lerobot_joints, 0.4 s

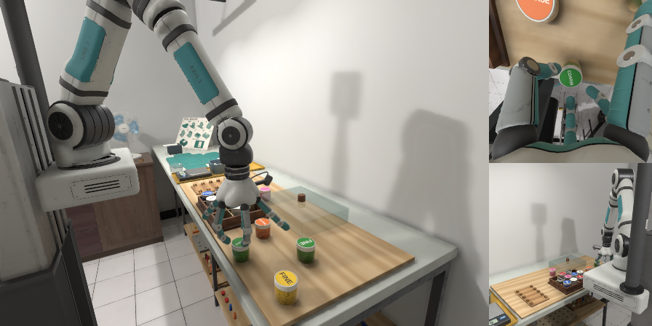R joints 41 24 127 0 29 95, 368 -271 945, -1 0 -100, -72 -70 0, 58, tips 0 -37 146, 111 -36 131, 22 30 147, -21 30 147, -112 -36 129. Torso joints 760. Base. Camera 138 -745 1264, 45 85 -25, 88 -48 -4
{"j1.pos": 41.4, "j2.pos": 24.4, "j3.pos": 126.6, "j4.pos": 0.0, "j5.pos": 29.4, "j6.pos": 94.5, "grip.pos": 37, "thumb_x.pos": 0.0, "thumb_y.pos": -37.2, "thumb_z.pos": 146.3, "index_x.pos": 111.1, "index_y.pos": -35.8, "index_z.pos": 130.9, "middle_x.pos": 21.9, "middle_y.pos": 30.3, "middle_z.pos": 146.6, "ring_x.pos": -21.5, "ring_y.pos": 30.1, "ring_z.pos": 146.7, "little_x.pos": -112.2, "little_y.pos": -36.3, "little_z.pos": 129.3, "t1.pos": 759.8, "forward.pos": 0.0, "left.pos": 0.0, "turn_left.pos": 0.0}

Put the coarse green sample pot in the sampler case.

{"j1.pos": 41.4, "j2.pos": 24.7, "j3.pos": 126.7, "j4.pos": -0.1, "j5.pos": 28.6, "j6.pos": 94.8, "grip.pos": 37, "thumb_x.pos": 0.0, "thumb_y.pos": -37.3, "thumb_z.pos": 146.3, "index_x.pos": 114.1, "index_y.pos": -37.0, "index_z.pos": 127.8, "middle_x.pos": 22.0, "middle_y.pos": 30.3, "middle_z.pos": 146.6, "ring_x.pos": -21.3, "ring_y.pos": 29.8, "ring_z.pos": 146.7, "little_x.pos": -112.3, "little_y.pos": -36.4, "little_z.pos": 129.3, "t1.pos": 759.8, "forward.pos": 0.0, "left.pos": 0.0, "turn_left.pos": 0.0}
